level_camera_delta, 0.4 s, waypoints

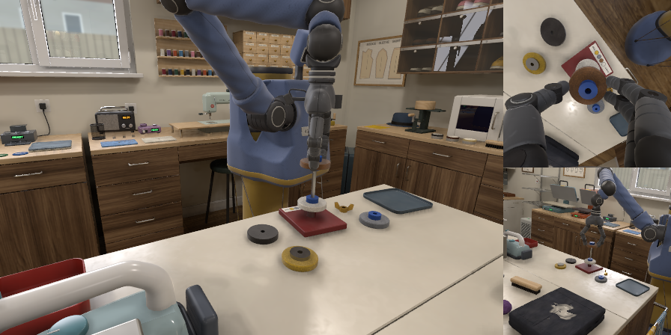R 160 184 696, 0 100 0, 28 0 96, 62, tips 0 -43 176, 15 42 178, -15 42 178. Base. Camera 1242, 0 29 96, 100 -1 0

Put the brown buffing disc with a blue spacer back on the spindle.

R500515500500500500485t500508498i500494499m500493499 B500500500
